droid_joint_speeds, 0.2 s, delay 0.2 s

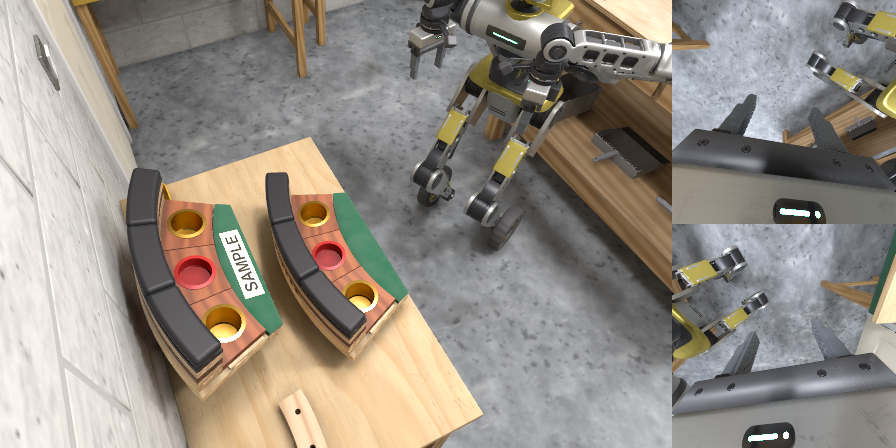R joints 149 28 -120 110 -42 80 -13, 341 -98 217, 0 0 -100, 97 -25 0, 74. L joints 142 49 -113 115 -53 93 -15, 340 193 217, 0 -1 -100, -97 -25 0, 74. Torso joints 281. Base. Camera 1326 452 1052, -44 -39 -81, -66 75 0

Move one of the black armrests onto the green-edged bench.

[0.00, 0.00, 0.00, 0.00, 0.00, 0.00, 0.00, 0.33, 0.00, 0.00, 0.00, -0.01, 0.00, 0.00, 0.00, 0.33, 0.000, 0.000, 0.000, 0.00]
